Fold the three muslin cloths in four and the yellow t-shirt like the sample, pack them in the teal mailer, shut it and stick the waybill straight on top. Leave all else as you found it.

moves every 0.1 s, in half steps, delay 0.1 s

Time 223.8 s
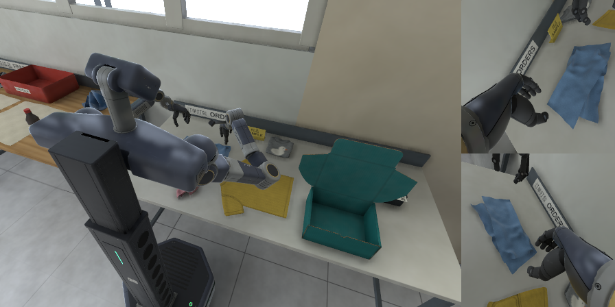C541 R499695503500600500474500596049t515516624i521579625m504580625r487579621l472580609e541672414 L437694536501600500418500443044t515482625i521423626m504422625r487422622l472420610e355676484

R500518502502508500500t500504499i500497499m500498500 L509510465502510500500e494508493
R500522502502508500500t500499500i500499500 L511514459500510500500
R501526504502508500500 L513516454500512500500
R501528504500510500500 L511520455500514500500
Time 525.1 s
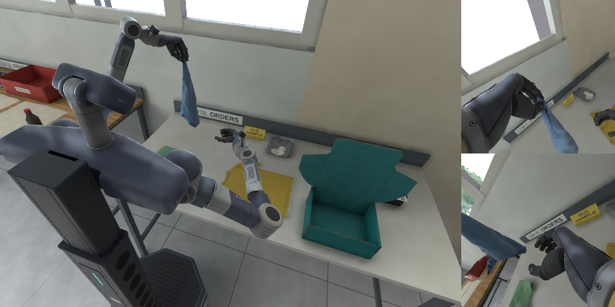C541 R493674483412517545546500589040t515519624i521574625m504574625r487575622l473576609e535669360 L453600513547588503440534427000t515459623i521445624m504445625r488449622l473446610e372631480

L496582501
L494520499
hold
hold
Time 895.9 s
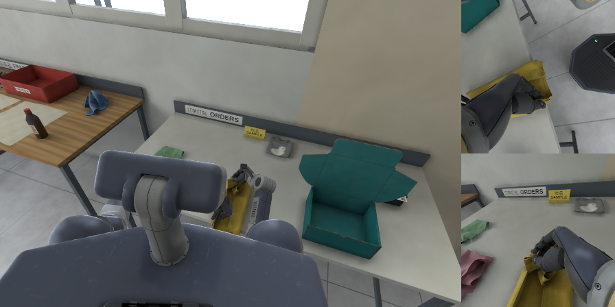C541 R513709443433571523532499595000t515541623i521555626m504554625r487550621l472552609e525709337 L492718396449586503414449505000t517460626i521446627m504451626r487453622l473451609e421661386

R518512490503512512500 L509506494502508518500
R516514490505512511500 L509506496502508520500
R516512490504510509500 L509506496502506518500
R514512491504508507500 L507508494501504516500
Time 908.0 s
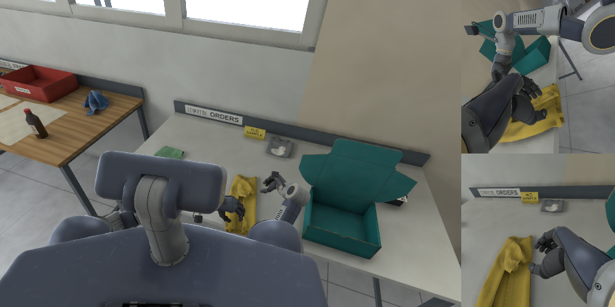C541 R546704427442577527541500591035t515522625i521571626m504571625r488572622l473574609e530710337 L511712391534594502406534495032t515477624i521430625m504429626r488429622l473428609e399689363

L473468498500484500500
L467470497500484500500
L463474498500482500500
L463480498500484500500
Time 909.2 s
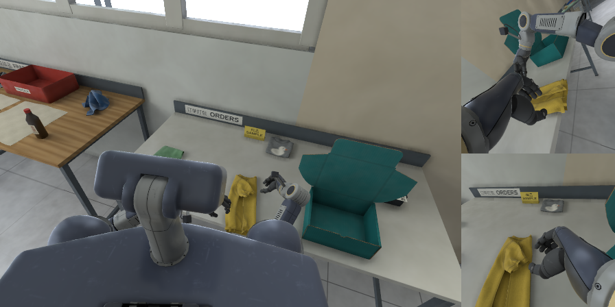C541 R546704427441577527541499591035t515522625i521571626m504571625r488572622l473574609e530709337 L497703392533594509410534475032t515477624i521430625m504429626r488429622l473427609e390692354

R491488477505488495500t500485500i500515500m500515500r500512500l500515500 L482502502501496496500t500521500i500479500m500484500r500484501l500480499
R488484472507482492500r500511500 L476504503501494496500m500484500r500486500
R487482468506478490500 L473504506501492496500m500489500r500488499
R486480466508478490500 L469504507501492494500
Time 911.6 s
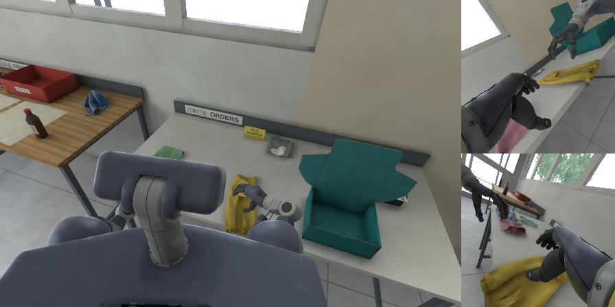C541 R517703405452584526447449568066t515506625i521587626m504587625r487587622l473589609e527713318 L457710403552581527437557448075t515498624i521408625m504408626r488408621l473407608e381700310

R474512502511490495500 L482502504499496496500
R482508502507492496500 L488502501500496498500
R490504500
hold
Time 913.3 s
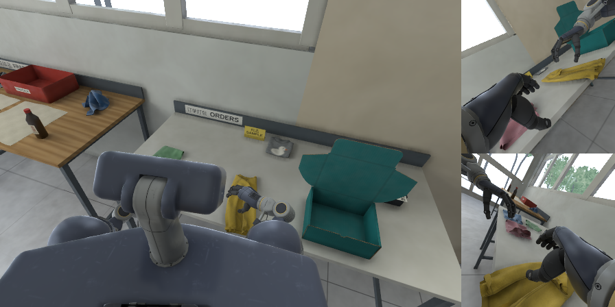C541 R512706406453583529441446560066t515506625i521587626m504587625r488587622l473589609e528713315 L454711403553580528440559446075t515498624i521408625m504408626r488408621l473407608e383700307

B469469480
B462463476
B460461474
R500500500 B463463475
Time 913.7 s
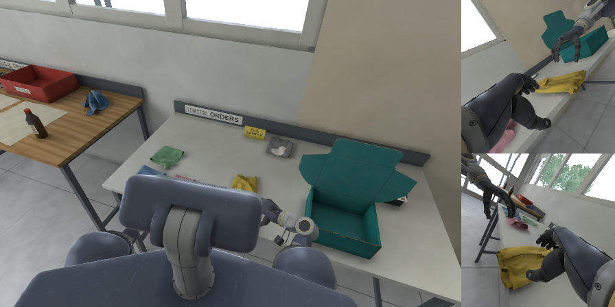C541 R534706388454583532445445563066t515506625i521587626m504587625r487587622l473589609e541713300 L476711390554580525436559450075t515498624i521408625m504408626r488408621l473407608e396700299

B469469479
B477478485
B488488492
hold
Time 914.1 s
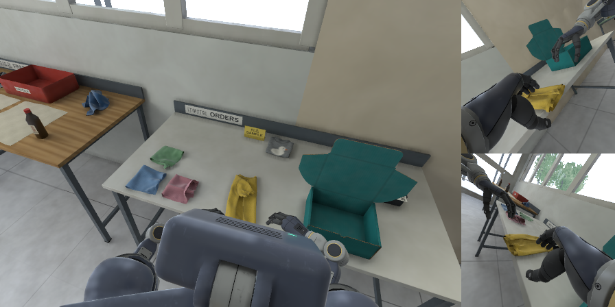C541 R552706372456583535449445566066t515506625i521587626m504587625r487587622l473589609e555713282 L494711377555580522433559454075t515498624i521408625m504408626r488408621l473407608e410700291

hold
hold
hold
hold
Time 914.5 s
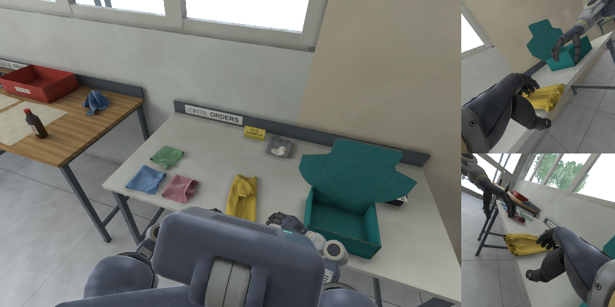C541 R551706373456583534449446567066t515506625i521587626m504587625r487587622l473589609e555713281 L493711378556580521433559454075t515498624i521408625m504408626r488408621l473407608e410700290

hold
hold
hold
L502502500t500505500i500495500m500495500r500495500l500496498
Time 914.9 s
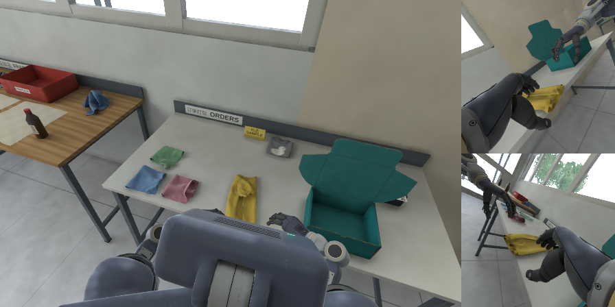C541 R551706372456583534449446567066t515506625i521587626m504587625r487587622l473589609e555713281 L493711377556580522433559454075t515498624i521408625m504408626r488408621l473407608e411700290

L506502501502500498500t500510500i500490501m500490500r500490500l500492496
L513504503
L515508505502500498500l499494497
L516512507503500497500l499496498
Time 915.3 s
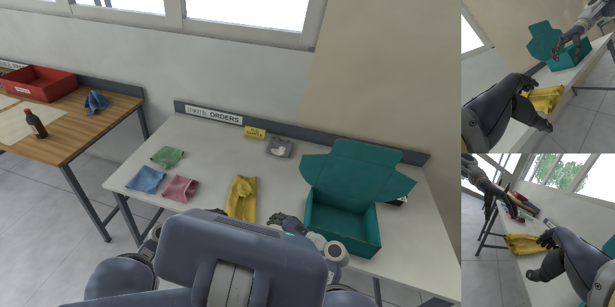C541 R551706372456583534449446567066t515506625i521587626m504587625r487587622l473589609e555713281 L496712378557579522434560455094t515508624i521398625m504399626r488398621l473402606e412701291

L518514508503500495500
L520514508503500495500
L518514508503500495500
L516514509503500495500
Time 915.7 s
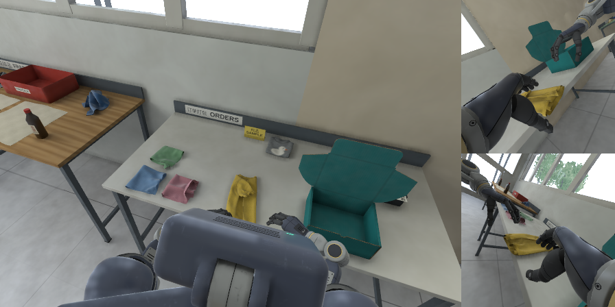C541 R551706372456583534449446567066t515506625i521587626m504587625r487587622l473589609e555713281 L499715380559577524436563456095t515508624i521398625m504398626r488398621l473401605e416703291

L516514509503500495500
L516516509503500495500
L516516509503500497500
L516516507
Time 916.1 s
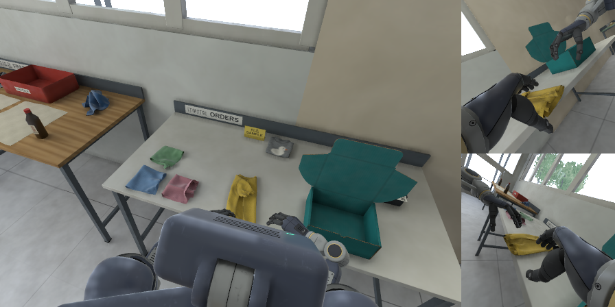C541 R551706372456583534449446567066t515506625i521587626m504587625r488587622l473589609e555713281 L503719383562574525438566458095t515508624i521398625m504398626r488398621l473401605e422706292

L516518507
L514522507
L514522507
L514518507
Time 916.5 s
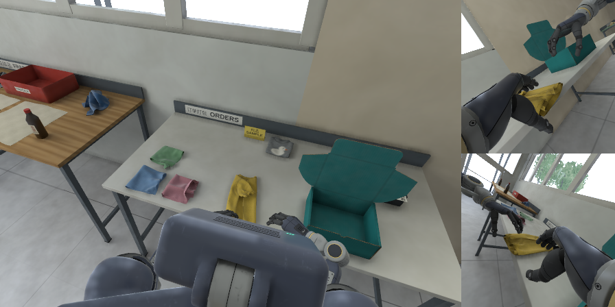C541 R551706372456583534449446567066t515506625i521587626m504587625r487587622l473589609e555713281 L506723385562574525438566458095t515508624i521398625m504398626r488398621l473401605e425708294

L516516509
L516512509
L517506511
L518504515
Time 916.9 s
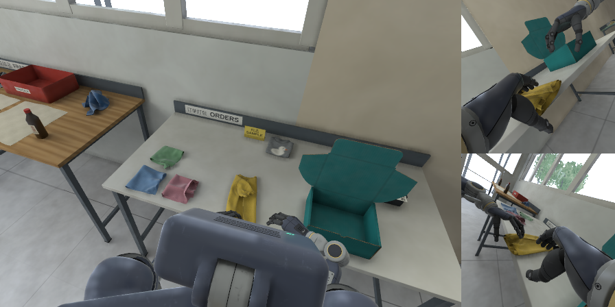C541 R551706372456583534449446567066t515506625i521587626m504587625r487587622l473589609e555713281 L510727387562574525438566458095t515508624i521398625m504398626r488398621l473401605e428709296

L518504517
L518502517
L520500516
L519496514
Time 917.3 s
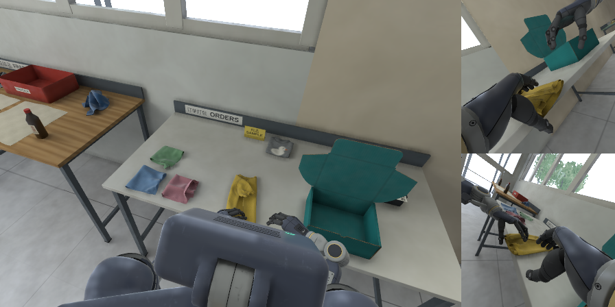C541 R551706372456583534449446567066t515506625i521587626m504587625r487587622l473589609e555713281 L515727392562574525438566458095t515508624i521398625m504398626r488398621l473401605e428708303

L517494513
L511488506
L504484501
L500484498
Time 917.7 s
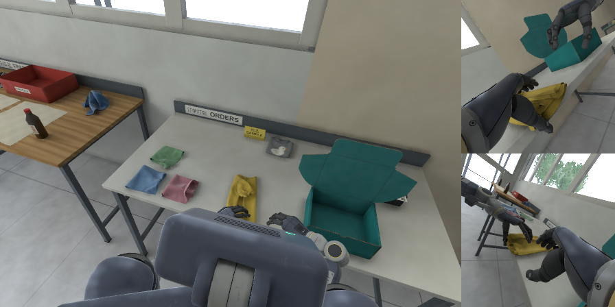C541 R551706372456583534449446567066t515506625i521587626m504587625r487587622l473589609e555713281 L517726394562574526438566458095t515508624i521398625m504398626r488398621l473401605e428707307

L500486498
hold
hold
hold
L497496497t500491500i500509500m500507499r500509500l500508503
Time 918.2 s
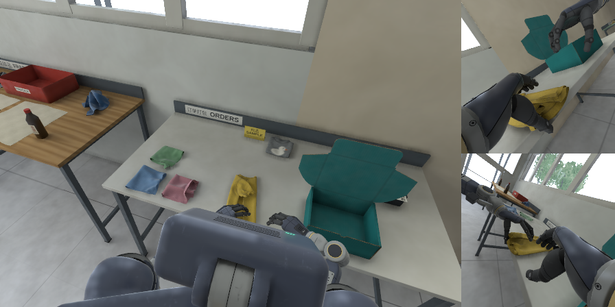C541 R551706372456583534449446567066t515506625i521587626m504587625r488587622l473589609e555713281 L517724394562574526438566458095t515508624i521398625m504398626r488398621l473401605e427707307

L497494495t500488500i500513500m500511499r500513500l500511504
L497494495t500491500m500511500r500513500l500512503
L497494497t499504500i500511500m500513501r500512500l499505501
L495494497t499496500i500501500m500501500r500505500l499499499e494498499
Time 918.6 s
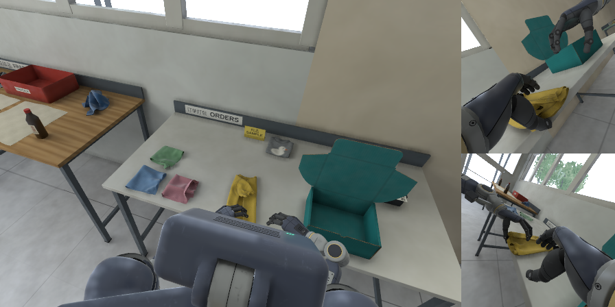C541 R551706372456583534449446567066t515506625i521587626m504587625r488587622l473589609e555713281 L517723393562574526438567458074t516501624i521412625m504411625r488412621l474417611e426707306

L495494495t499490500i500502500m500501500r500503500e494498499
L497494495t500486500i500501500l499496498e496498499
L497494497t500491500i500502500e498498498
L495494497t500493500i500503500m500502500r500503500l499499498e498500498
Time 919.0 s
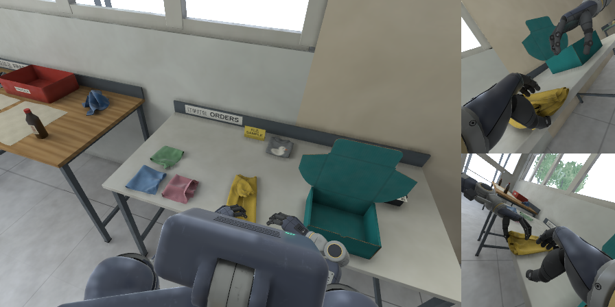C541 R551706372456583534449446567066t515506625i521587626m504587625r487587622l473589609e555713281 L516722393562574526438566458066t516495625i521415625m504411625r488415621l474417611e425707306

L495494497t499493500i500503500m500503500r500504500l499500498e497500497
L497496495t499493500i500503500m500504500e497500497
L497498495t499493500i500504500m500504500r500504500l499502499e499500496
L495502497t499492500i500505500m500505500r500504500l500503500e501502496
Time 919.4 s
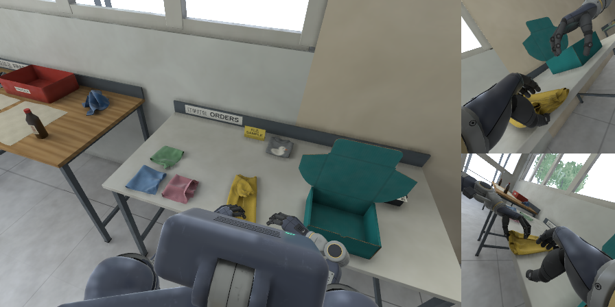C541 R551706372456583534449446567066t515506625i521587626m504587625r487587622l473589609e555713281 L515721392562574526438566458057t516488625i521418626m504415625r488419621l473417609e425706305

L497502497t500492499i500506500m500505500r500505500l500504500e501502496
Lt499503500i500498500m500501500r500497500l500497500e502500498
L500500498l500497500
Lt498506500
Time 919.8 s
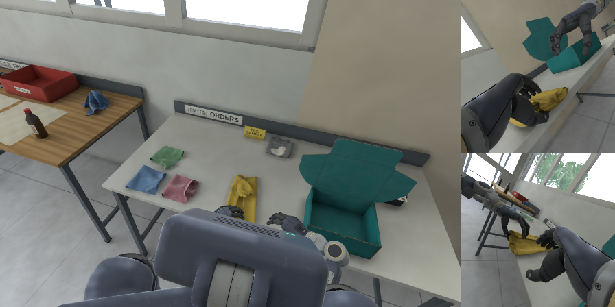C541 R551706372456583534449446567066t515506625i521587626m504587625r487587622l473589609e555713281 L514722392562574526438566458052t516486625i521420626m504418625r488419621l473417609e425707304

Lt499503500l500498500
Lt499500500
Lt500499500
Lt500492500i500507500m500507500r500507500l500508500
L498500498t500488500i500512500m500512500r500512500l500513500
L495500497t500488500i500512500m500512500r500512500l500512500
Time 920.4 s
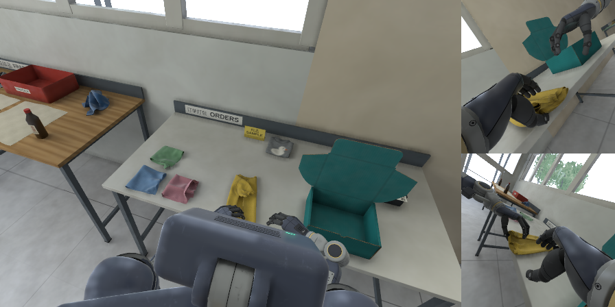C541 R551706372456583534449446567066t515506625i521587626m504587625r487587622l473589609e555713281 L514722392562574526438566458046t516485625i521424626m504424625r488424621l473423609e426707304

L495500497t499501500i500513500m500512500r500512500l500512500
L498500498t499496499i500502500m500501500r500506500l500505500
L498502498t499490498i500504499m500502499r500505500l500505500
L497502497t500488498r500503500
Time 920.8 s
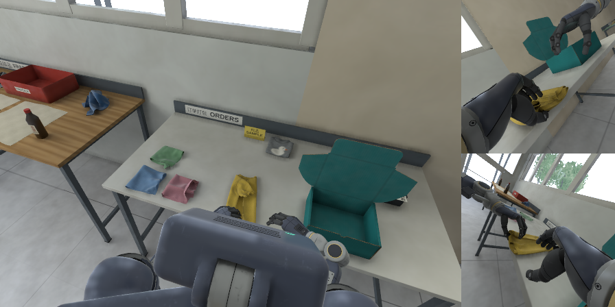C541 R551706372456583534449446567066t515506625i521587626m504587625r487587622l473589609e555713281 L513722391562574526438566458034t516481625i521433625m504431625r488434621l473432609e426707303

L497502497l500502500
L498500498i500502500m500501500r500502500l500502500
L496500499t499493499m500501500
L496500499m500502500r500501500l500502500
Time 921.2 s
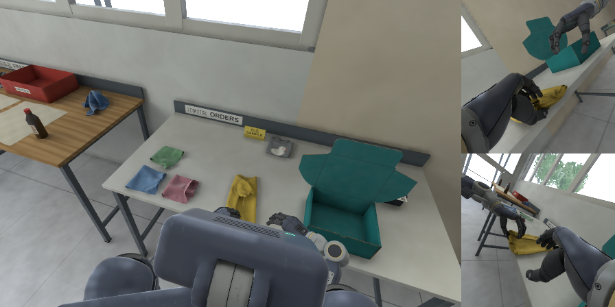C541 R551706372456583534449446567066t515506625i521587626m504587625r487587622l473589609e555713281 L513723391562574525438566458025t517475624i521436625m504433625r488437621l473435609e426707302

L496500499t498494499i500502500r500502500
L495500497m500502500l500502500
L497502497t499495499i500503499m500502500r500502500
L499502496t500496499i500503499m500503500r500502500l500502500
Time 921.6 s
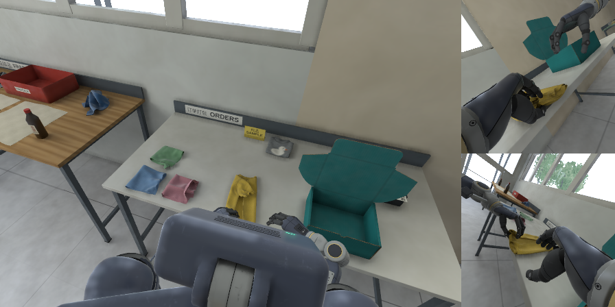C541 R551706372456583534449446567066t515506625i521587626m504587625r487587622l473589609e555713281 L512723391562574526438566458017t516469623i521438625m504435625r488439621l473437609e426707301

Lt500495499i500503499
Lt500495499i500503500m500503500r500502500l500502500
Lt500495500i500503500
Lt500496500i500503500m500502500r500502500l500502500
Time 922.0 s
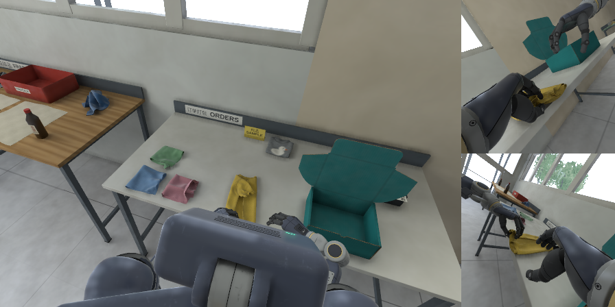C541 R551706372456583534449446567066t515506625i521587626m504587625r487587622l473589609e555713281 L512723391562574526438566458008t516463622i521442624m504438625r488441621l473439609e426708301

Lt500498500m500502500r500503500l500503500
Lm500502500r500503500l500503500
Lt500502501r500503500l500503500
Li500500501
Lm500501500
L497500497t500497499i500502500m500502500r500501500l499501500
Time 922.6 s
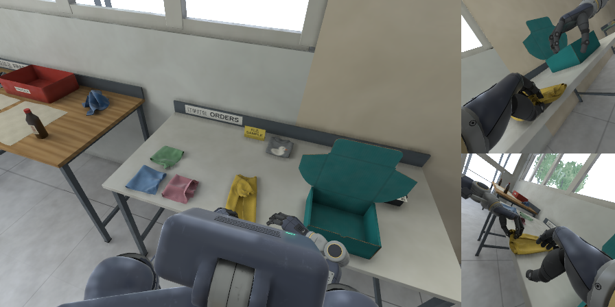C541 R551706372456583534449446567066t515506625i521587626m504587625r488587622l473589609e555713281 L512723391562574526438566458006t516463623i521443625m504441625r488445622l473443609e426707301

Lt500496499i500503499m500503500r500502500l499502500
L497502497t500496499i500503499
L497502497
L497502497500500498500i500502500r500501500l500501500e497500497
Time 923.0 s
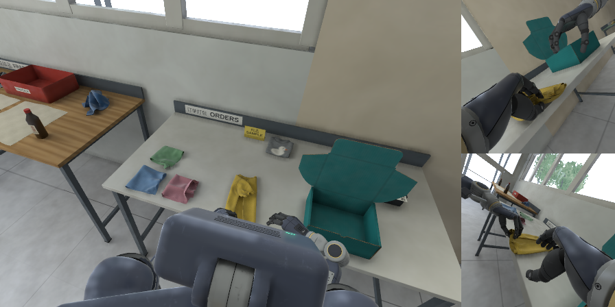C541 R551706372456583534449446567066t515506625i521587626m504587625r487587622l473589609e555713281 L511724390562574526438566458002t516461623i521445624m504443625r488447622l472445609e427708301

L497502497t500497499
L495502497i500503499m500502499r500501500l500501500
L497502495
hold
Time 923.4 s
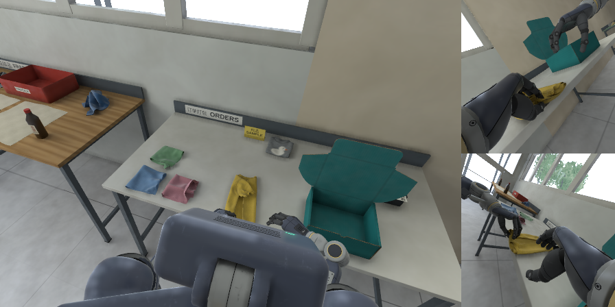C541 R551706372456583534449446567066t515506625i521587626m504587625r487587622l473589609e555713281 L510725390563574526439567458002t516461623i521445625m504443625r488448622l472446609e427708300

hold
hold
R497502495t500491500i500509500m500509500r500509500l500508497 L499498496
R492506490502500502500t500490500i500510500m500510500r500510500 L498498492
R485510487505500503500 L499498486
